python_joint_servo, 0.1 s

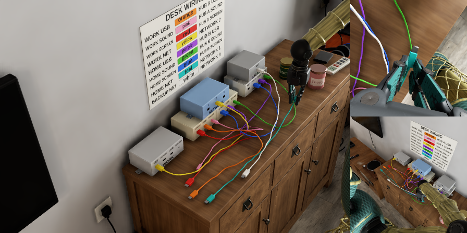R joints 152 39 29 135 -61 -54 139, 516 -201 86, 0 1 -100, -98 -20 0, 14. Torso joints 560. Camera -136 1241 1211, 54 -57 -62, -76 -65 -6
arm.servo_j([2.659, 0.683, 0.506, 2.348, -1.065, -0.949, 2.428])
arm.gripper.move(0.014)
torso.move(0.560)

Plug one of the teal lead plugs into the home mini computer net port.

arm.servo_j([2.621, 0.718, 0.577, 2.266, -1.033, -1.049, 2.128])
arm.gripper.move(0.000)
torso.move(0.559)
